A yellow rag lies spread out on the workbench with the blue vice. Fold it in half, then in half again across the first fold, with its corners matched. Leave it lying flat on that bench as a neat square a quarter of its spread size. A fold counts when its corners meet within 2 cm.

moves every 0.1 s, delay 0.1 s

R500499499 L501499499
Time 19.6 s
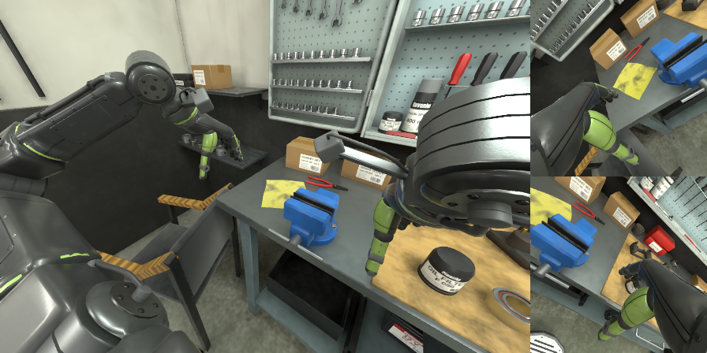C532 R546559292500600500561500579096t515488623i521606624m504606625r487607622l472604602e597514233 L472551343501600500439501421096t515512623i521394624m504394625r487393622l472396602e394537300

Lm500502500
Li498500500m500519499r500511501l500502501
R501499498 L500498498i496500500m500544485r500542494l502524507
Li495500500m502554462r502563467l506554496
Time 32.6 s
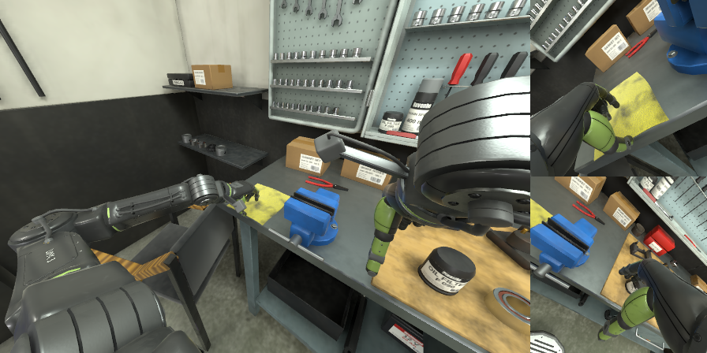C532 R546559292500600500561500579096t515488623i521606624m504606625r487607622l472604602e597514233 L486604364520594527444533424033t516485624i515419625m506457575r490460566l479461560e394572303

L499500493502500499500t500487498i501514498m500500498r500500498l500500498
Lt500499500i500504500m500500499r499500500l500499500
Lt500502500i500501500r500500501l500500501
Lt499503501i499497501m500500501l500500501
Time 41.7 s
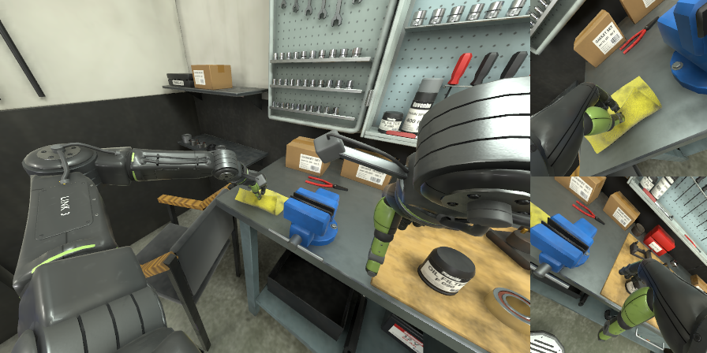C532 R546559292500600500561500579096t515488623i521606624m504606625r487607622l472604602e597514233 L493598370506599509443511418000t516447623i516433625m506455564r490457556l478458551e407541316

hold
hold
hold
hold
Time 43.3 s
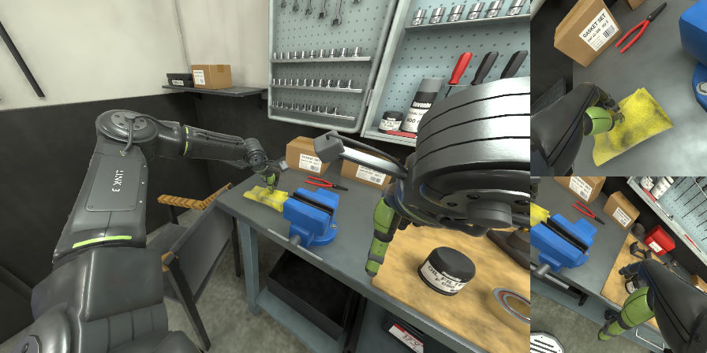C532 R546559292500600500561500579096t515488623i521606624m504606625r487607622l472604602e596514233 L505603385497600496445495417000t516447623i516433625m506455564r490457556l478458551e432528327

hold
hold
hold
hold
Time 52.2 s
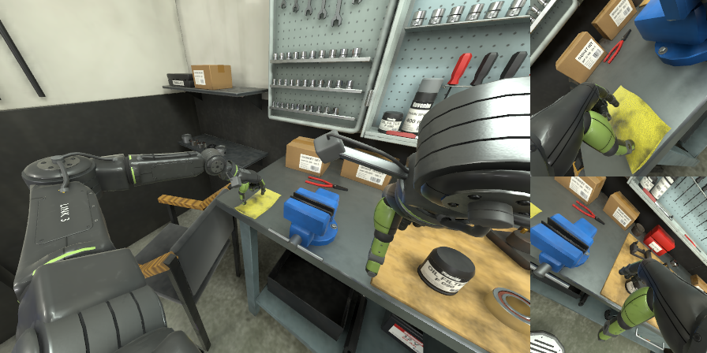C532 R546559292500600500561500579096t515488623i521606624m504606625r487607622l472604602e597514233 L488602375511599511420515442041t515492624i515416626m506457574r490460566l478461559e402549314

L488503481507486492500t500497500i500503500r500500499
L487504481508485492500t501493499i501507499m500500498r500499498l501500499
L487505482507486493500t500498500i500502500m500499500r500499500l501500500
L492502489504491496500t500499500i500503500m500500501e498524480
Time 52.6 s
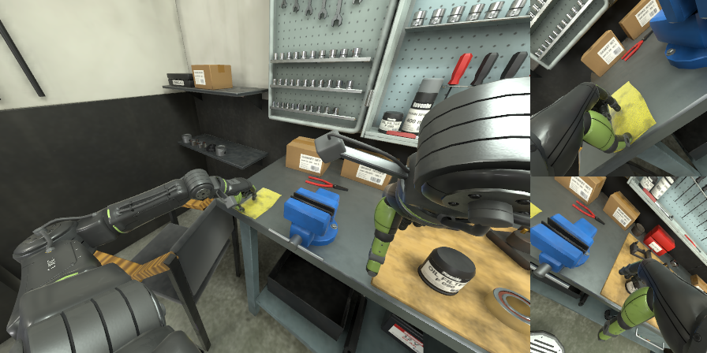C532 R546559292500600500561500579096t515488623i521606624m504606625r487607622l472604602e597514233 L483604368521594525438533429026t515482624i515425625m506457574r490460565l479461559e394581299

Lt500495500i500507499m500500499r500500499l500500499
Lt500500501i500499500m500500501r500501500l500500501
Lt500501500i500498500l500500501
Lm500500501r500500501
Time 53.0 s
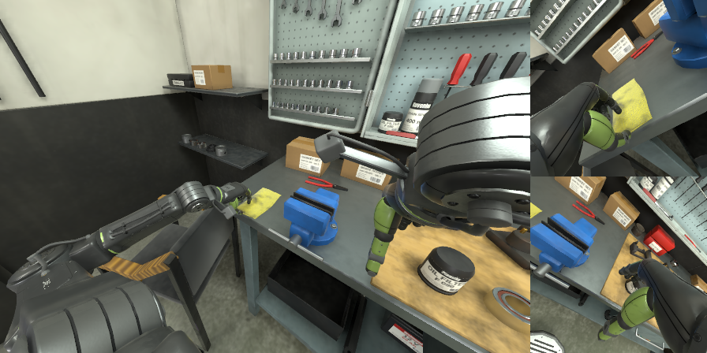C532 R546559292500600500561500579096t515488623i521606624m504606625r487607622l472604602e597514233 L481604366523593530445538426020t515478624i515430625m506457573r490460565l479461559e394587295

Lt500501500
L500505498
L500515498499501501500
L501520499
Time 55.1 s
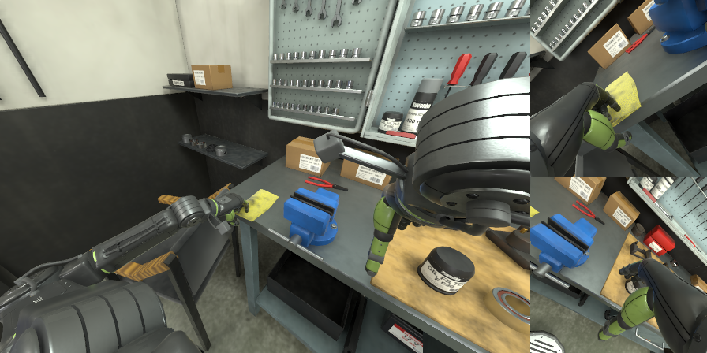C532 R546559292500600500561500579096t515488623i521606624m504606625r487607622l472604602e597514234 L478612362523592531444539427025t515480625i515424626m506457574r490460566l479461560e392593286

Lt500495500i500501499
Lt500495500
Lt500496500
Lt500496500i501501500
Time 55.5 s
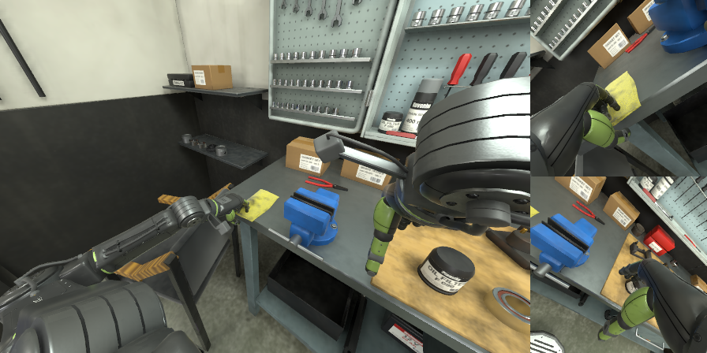C532 R546559292500600500561500579096t515488623i521606624m504606625r487607622l472604602e597514234 L478613362523592531444539427019t515473625i514423625m506457574r490460566l479461560e392593286

Lt500496500i501500500
Lt500496500
Lt499496500
Lt499496500
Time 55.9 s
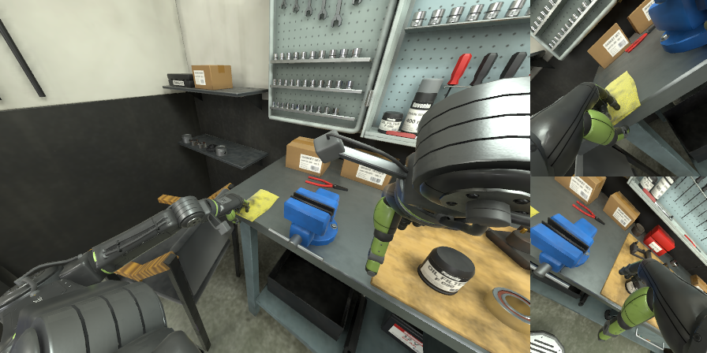C532 R546559292500600500561500579096t515488623i521606624m504606625r487607622l472604602e597514234 L478613362523592531444538427015t515468625i515422625m506457574r490460566l479461560e392593286

Lt500496500i500500501
Lt500496500
Lt500496500
Lt500496500i500501500
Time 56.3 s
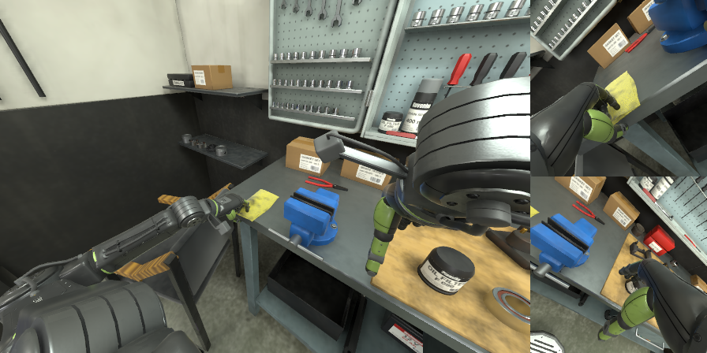C532 R546559292500600500561500579096t515488623i521606624m504606625r487607622l472604602e597514234 L478613362523592531444538427010t515464625i515420626m506457574r490460566l479461560e392593286

Lt500496500
Lt500496500
Lt500495500
Lt500494500
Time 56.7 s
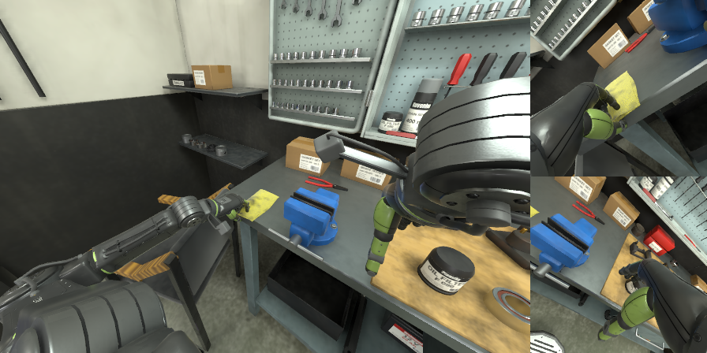C532 R546559292500600500561500579096t515488623i521606624m504606625r487607622l472604602e597514234 L478613361523592531444538427006t515459625i515420626m506457574r490460566l479461560e392593286

hold
hold
Lt500495498i501508499r500500499l500500499
Lt501490496i502514498m500500497r500500497l500500497
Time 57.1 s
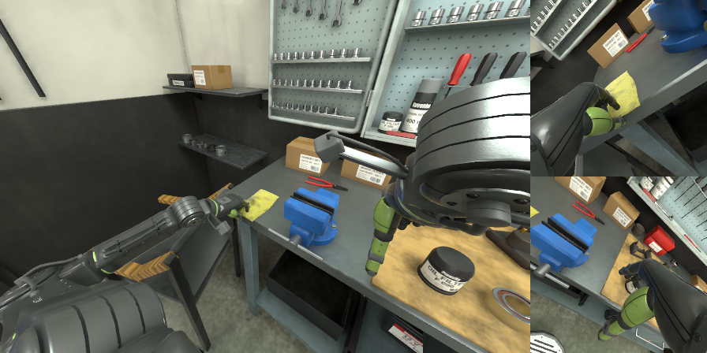C532 R546559292500600500561500579096t515488623i521606624m504606625r487607622l472604602e597514234 L478613361523592531444538427001t515454625i515420626m506456574r490460566l479461560e392593286

Lt501486494i502518497l501500497
Lt501490496m500500497r500500497
L501501499t500498500i500505500m500500497r500500497l501499497
L501500500t500499500m500500497r500500497l500500498
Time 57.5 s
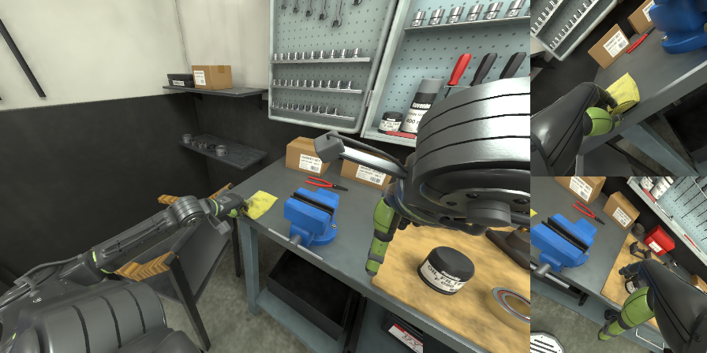C532 R546559292500600500561500579096t515488623i521606624m504606625r487607622l472604602e597514234 L478612362523592531444539427000t516447622i516430624m506456571r490460562l479461556e392593287

L502497501t500496499i500506499m500500497l500500498
L502495502t501494498i501508499m500500497r500499498l500499498
L503487504497500502500t501493497i501508498m500500497
L505475505492500506500t501492496i501509498m500500497r499499498
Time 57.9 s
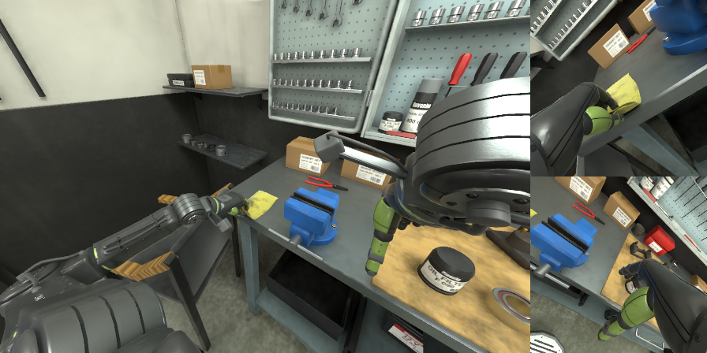C532 R546559292500600500561500579096t515488623i521606624m504606625r487607622l472604602e597514233 L479611362522593529444537426000t516448623i516432625m506455568r491460560l479460554e392592288

L508468508490500508500t501491496i501510498m500500497l500499499
L512468512490500508500t501490496m500500497r500499498l500499498
L516472518492500506500r500499498
L519478523494500504500m500500498
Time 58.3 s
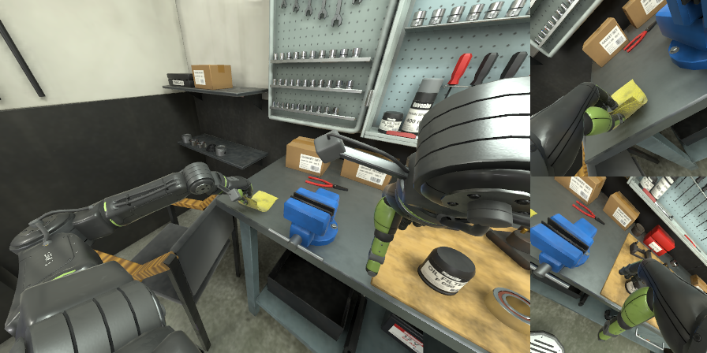C532 R546559292500600500561500579096t515488623i521606624m504606625r487607622l472604602e597514233 L482599366512598516440520422000t516448623i516433625m506455565r490459557l478459552e394573303

L516485519497500503500i501510497m500500498r500499499l500500499
L508492509
L502498501500500500500r500499499
hold
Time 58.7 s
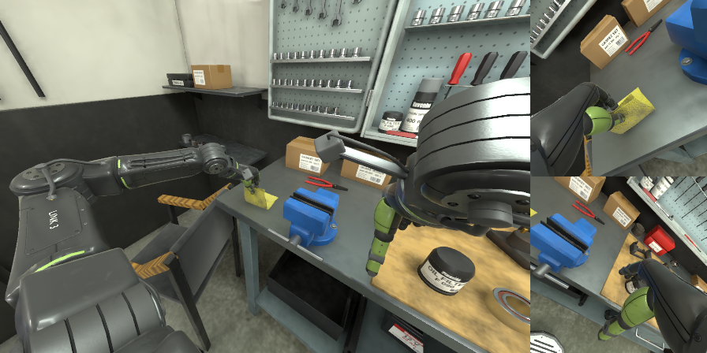C532 R546559292500600500561500579096t515488623i521606624m504606625r487607622l472604602e596514233 L487594373508599511440513421000t516447623i515433625m506454564r490458556l478458551e401548313

L500498498
hold
hold
hold
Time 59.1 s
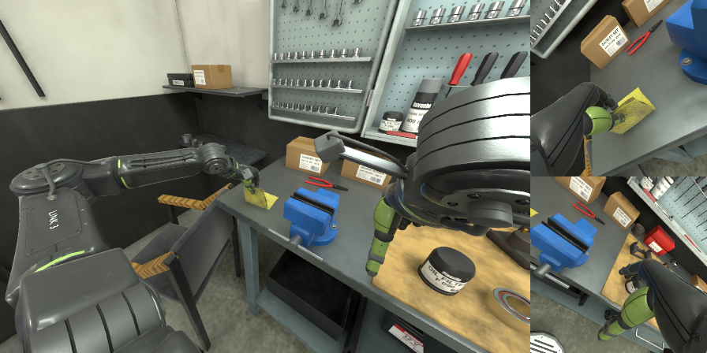C532 R546559292500600500561500579096t515488623i521606624m504606625r487607622l472604602e597514233 L487594373508599511440514421000t517447623i515433625m506454564r490457556l478458551e401548313

hold
Lm500501499
hold
hold
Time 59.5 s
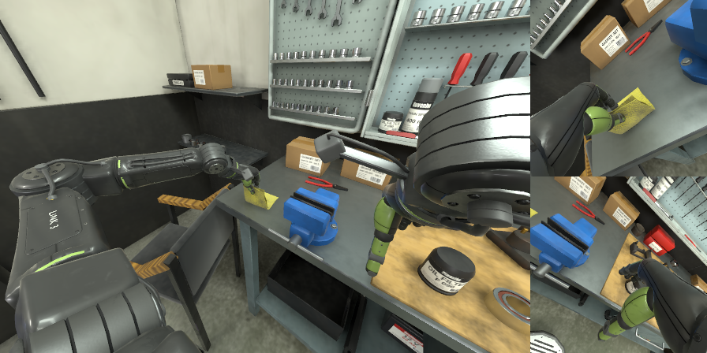C532 R546559292500600500561500579096t515488623i521606624m504606625r487607622l472604602e597514233 L487594373508599511440514421000t517448623i515433625m506454564r490457556l478458551e401548313

hold
hold
hold
L509499507497496502500t500490496e517475511
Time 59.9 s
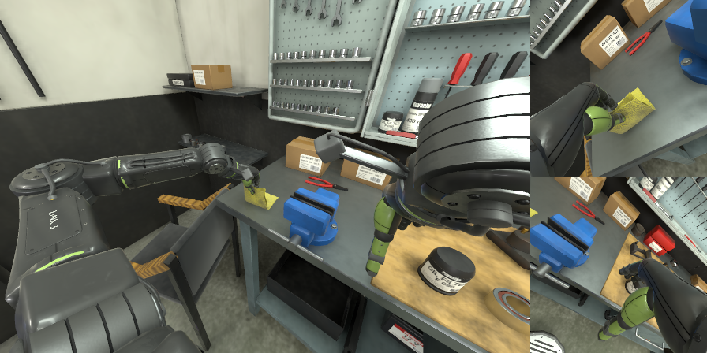C532 R546559292500600500561500579096t515488623i521606624m504606625r487607622l472604602e597514233 L487594373508599511440514421000t517448623i515433625m506455564r490457556l478458551e401548313

L519499517493493505500e536453521
L523501520492495506500e544456522
L521504521492498505500
L516509520493500504500
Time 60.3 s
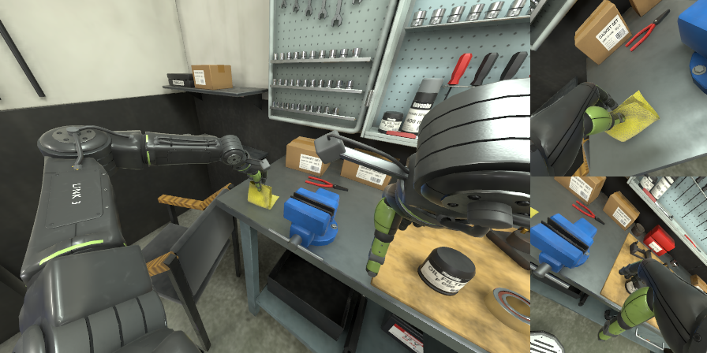C532 R546559292500600500561500579096t515488623i521606624m504606625r487607622l472604602e597514233 L494595380500600501445501416000t517448623i515433625m506455564r490457556l478458551e414533320

L511513516495500503500
L505508508497500502500
L501501502
L500498499
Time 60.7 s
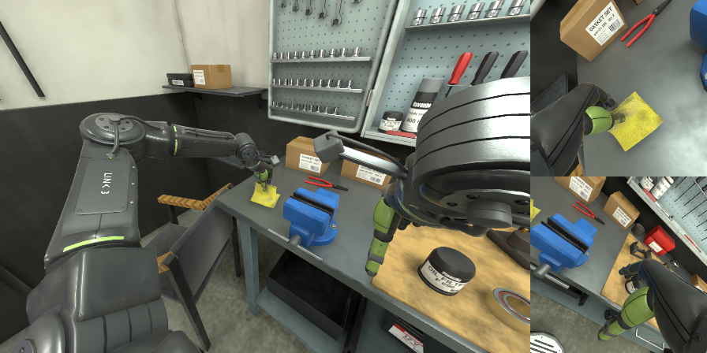C532 R546559292500600500561500579096t515488623i521606624m504606625r487607622l472604602e596514233 L498600386496600494445492417000t517448623i515433624m506455564r490457556l478458551e427529325

hold
hold
hold
hold
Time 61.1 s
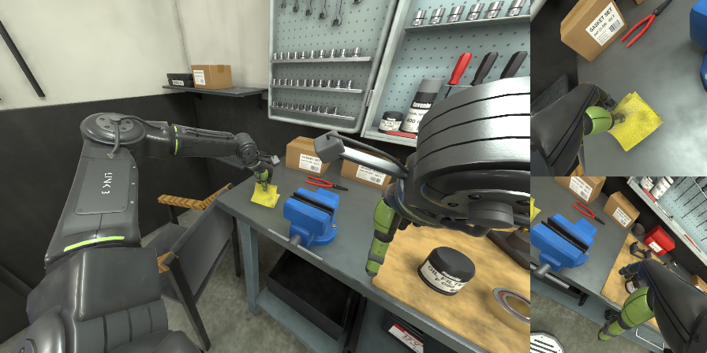C532 R546559292500600500561500579096t515488623i521606624m504606625r487607622l472604602e597514233 L498599386496600494445493417000t516448623i515433624m506455564r490457556l478458551e427529326

hold
hold
hold
hold
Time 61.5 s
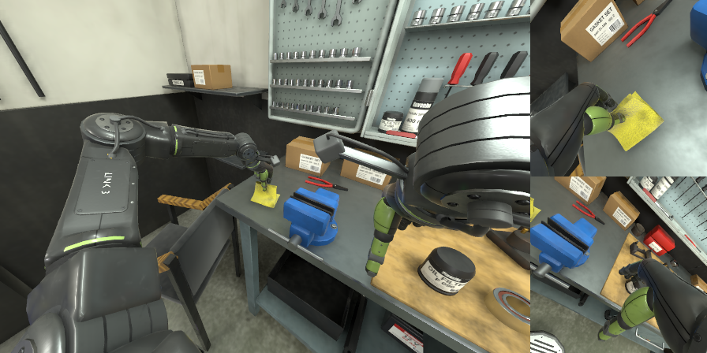C532 R546559292500600500561500579096t515488623i521606624m504606625r487607622l472604602e597514233 L498599386496600494445493417000t516448623i515433624m506455564r490457556l478458551e427529326

hold
hold
hold
hold
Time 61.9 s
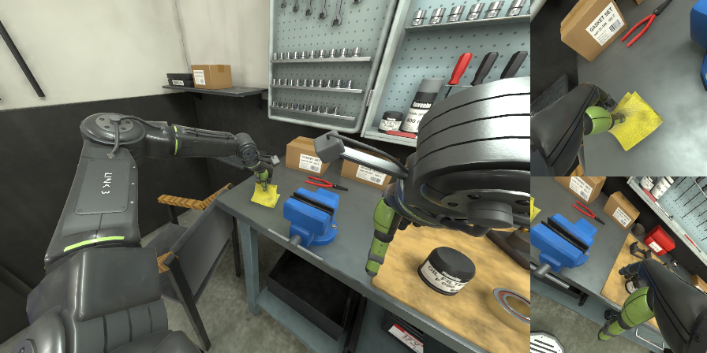C532 R546559292500600500561500579096t515488623i521606624m504606625r487607622l472604602e597514233 L498599386496600494445493417000t516448623i515433624m506455564r490457556l478458551e427529326

hold
hold
hold
hold
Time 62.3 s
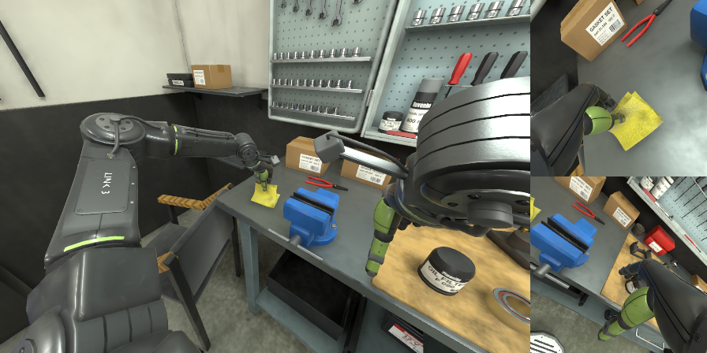C532 R546559292500600500561500579096t515488623i521606624m504606625r487607622l472604602e597514233 L498599386496600494445493417000t516448623i515433624m506455564r490457556l478458551e427529326

hold
hold
L503504503499500501500
L505511507497500502500
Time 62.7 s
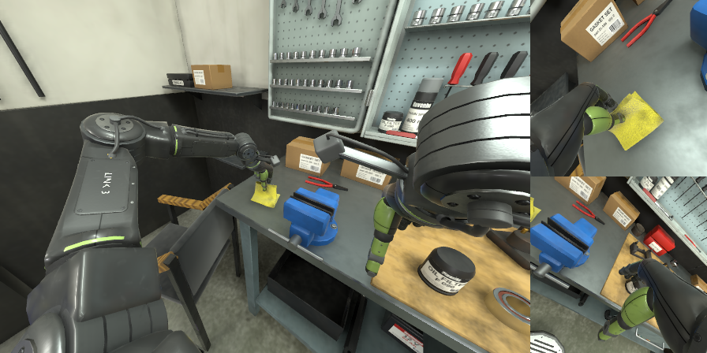C532 R546559292500600500561500579096t515488623i521606624m504606625r487607622l472604602e597514233 L498600386496600494445492417000t516448623i515433624m506455564r490457556l478458551e427529326

L507514508496500502500
L507512508497500502500t500490496
L504506504t499498499i501508499m500501501r500501502l500501501
Lt499512501i500505500m500503505r500502506l501501503
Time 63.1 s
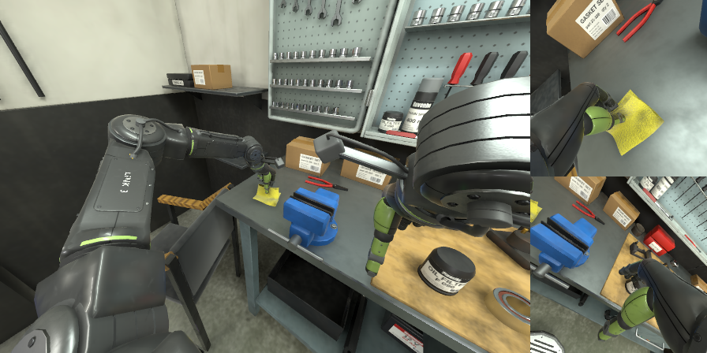C532 R546559292500600500561500579096t515488623i521606624m504606625r487607622l472604602e596514233 L500606390492599489445486417000t516448623i515433624m506455564r490457556l478458551e434531329

L499498498500500500500t499518501i500503501m500503507r500503506l501502507
Lt499521500m500500508r500501507l500501505
Li500499500m500499505
L501499499t500507500m500499504r500499503l500500502
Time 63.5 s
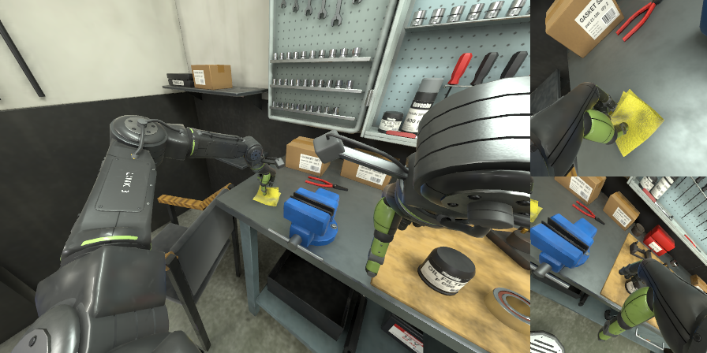C532 R546559292500600500561500579096t515488623i521606624m504606625r487607622l472604602e597514233 L500606390492599488445486417006t515467624i515436626m506457572r490460564l478461557e435531329

Lr500500502l501501502
Lt500506500i500494500l500500502
L502497502t500510500i500490500l500500501
L503495505t500506500i500494500
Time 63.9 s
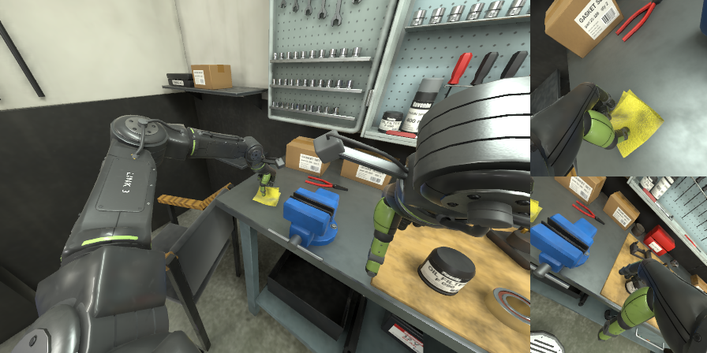C532 R546559292500600500561500579096t515488623i521606624m504606625r487607622l472604602e597514233 L501606390492599488445486417015t515474624i516432625m506457574r490460566l478461559e435531329

L505491508t500510500i500490500
L506486509t500506500i500495500
L504477505t500516500i500484500
L501468500t500524500i500476500
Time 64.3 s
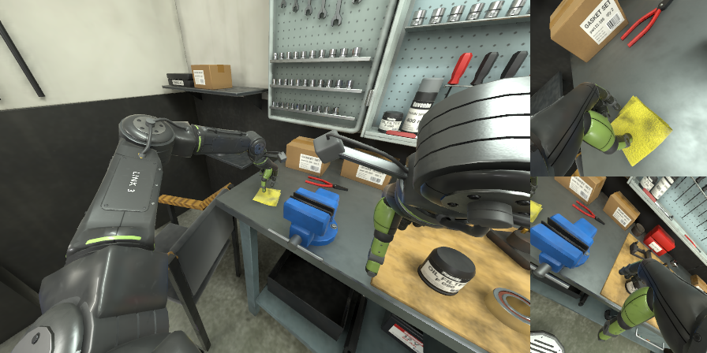C532 R546559292500600500561500579096t515488623i521606624m504606625r487607622l472604602e596514233 L503601394492599488445486417031t515485624i515421625m506457574r490460566l478461559e438531330

L498462495501499499500t500524499i500477499
L495460490502498499500t500516498i500486497
L490461482504496498500
L485464474506495497500
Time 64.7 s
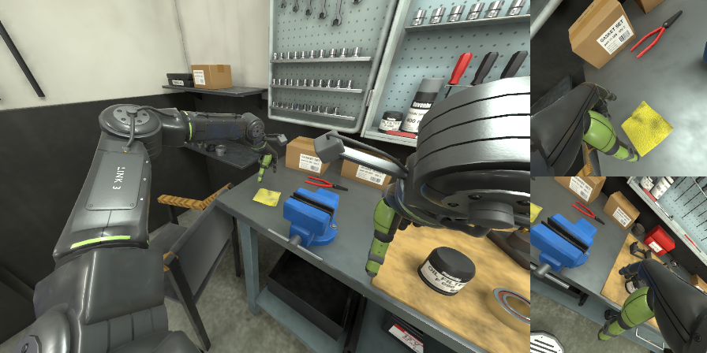C532 R546559292500600500561500579096t515488623i521606624m504606625r487607622l472604602e596514233 L501585392494599491447489416069t515511623i515397625m506457574r490460566l478461559e435526327

L482467469507494497500i500497499
L482472470506494497500
L489483480504497498500
hold
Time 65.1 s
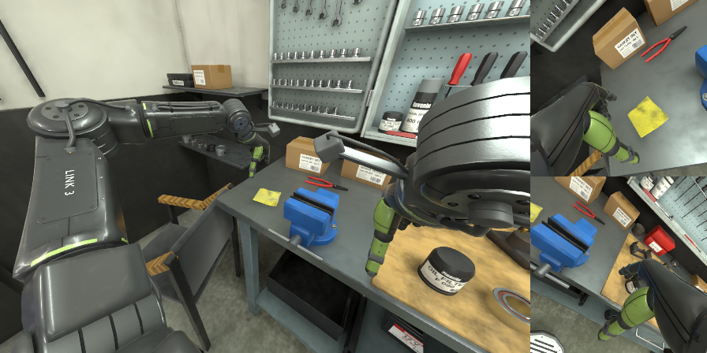C532 R546559292500600500561500579096t515488623i521606624m504606625r487607622l472604602e597514233 L494573380500600500454500411071t515512623i515397624m506457574r490460566l478461559e420522318

hold
L502499500499500500500
hold
hold
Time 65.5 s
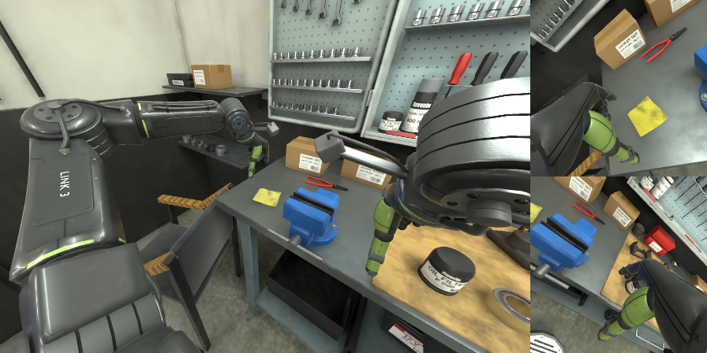C532 R546559292500600500561500579096t515488623i521606624m504606625r487607622l472604602e597514233 L494573380500600500454500411071t515512623i515396624m506457574r490460566l478461559e418522317

hold
hold
L500499498
hold
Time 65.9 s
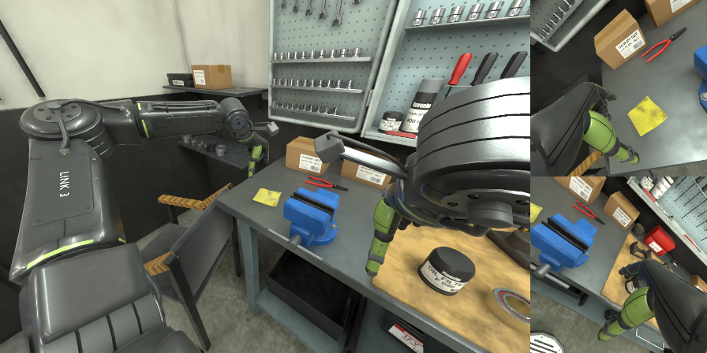C532 R546559292500600500561500579096t515488623i521606624m504606625r487607622l472604602e597514233 L494572380500600500454500411071t515512623i515396624m506457574r490460566l478461559e418522317

hold
L500498498
hold
hold
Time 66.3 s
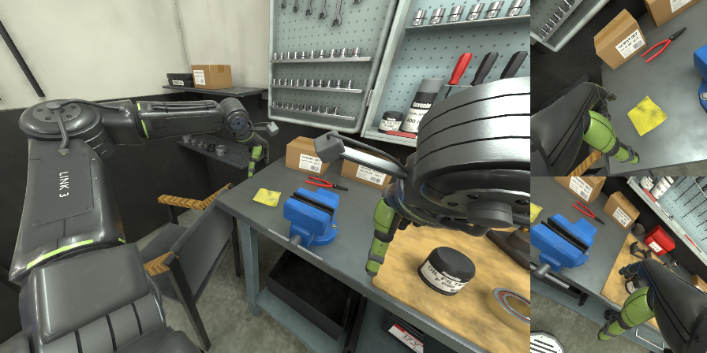C532 R546559292500600500561500579096t515488623i521606624m504606625r487607622l472604602e597514233 L494572380500600500454500411071t515512623i515396624m506457574r490460566l478461559e418522317

hold
hold
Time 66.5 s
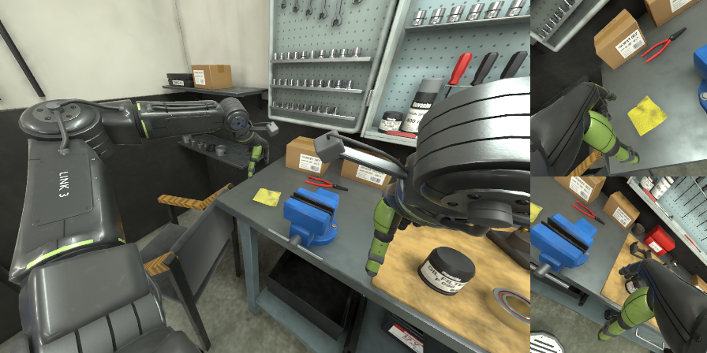C532 R546559292500600500561500579096t515488623i521606624m504606625r487607622l472604602e597514233 L494572380500600500454500411071t515512623i515396624m506457574r490460566l478461559e418522317

hold
hold
hold
hold
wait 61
done
